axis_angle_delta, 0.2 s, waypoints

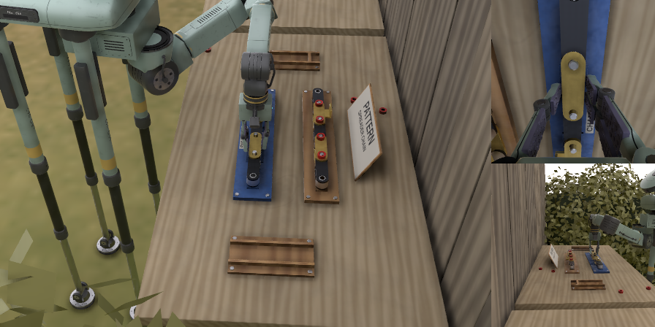R 542 -113 61, 0 0 -100, -99 -15 0, 36. Base. Camera 777 -1319 1125, -16 71 -68, 98 21 -1

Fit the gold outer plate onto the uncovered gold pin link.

position: 0.0 0.0 0.0; gripper: 4.2
base: 0.0 0.0 0.0
